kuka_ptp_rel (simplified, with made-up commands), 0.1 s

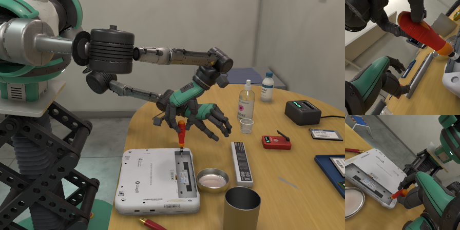R joints 97 24 -105 64 116 -109 -148, 490 -168 128, -1 0 -100, -99 -13 1, 15, tips 14 31 124, 24 59 125, 6 63 125, -10 43 56, -22 42 51. L joints 32 2 -42 76 -6 -12 8, 618 -116 70, 68 -27 -69, -45 59 -67, 44, tips 15 -17 124, 23 -76 125, 6 -76 125, -10 -40 66, -22 -39 59. Torso joints 238. Camera 439 -1012 574, 2 90 -43, 100 -3 0

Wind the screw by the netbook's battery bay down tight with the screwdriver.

R: PTP_REL {A1 -0.43, A2 0.45, A3 0.42, A4 -0.24, A5 0.67, A6 0.59, A7 1.84}
R: GRIP(0.5)
L: GRIP(44.0)
